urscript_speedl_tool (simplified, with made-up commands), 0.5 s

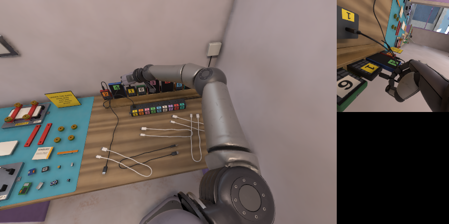R -220 482 585, -31 61 73, -92 0 -39, 0, tips 14 32 89, 16 43 91, 6 37 55, -8 34 50. Base. Head -35 52. Camera 1484, 0 79 61, 100 0 0

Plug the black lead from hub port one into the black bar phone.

speedl(in_tool([0.016, -0.002, 0.010, 0.00, 0.00, 0.00]), a=5)
rq_move(255)
set_thumb([0.000, 0.000, 0.000])
set_index([0.000, 0.000, 0.000])
set_middle([0.000, 0.002, -0.004])
set_ring([0.000, 0.002, -0.004])
set_base([0.000, 0.000, 0.000])
set_head([0.00, 0.00])
